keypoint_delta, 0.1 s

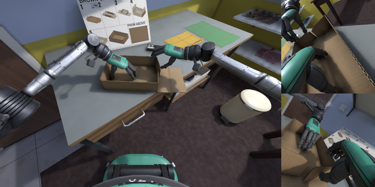R 92 361 448, -53 82 20, -76 -57 30, 55, tips 15 12 124, 21 81 125, 4 82 125, -13 82 121, -27 85 109. L -96 422 399, 3 100 1, -100 3 3, 96, tips 15 11 122, 21 -106 124, 4 -106 125, -13 -107 121, -28 -104 102. Base. Head 0 44. Camera 1217, 0 83 56, 100 0 0

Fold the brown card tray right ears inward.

R494501500503503498496498501t500500500i500499500m500500500r500499500 L500507500507499498489501499t500497501i500499499m500505501r500500500l500500500 B500500500
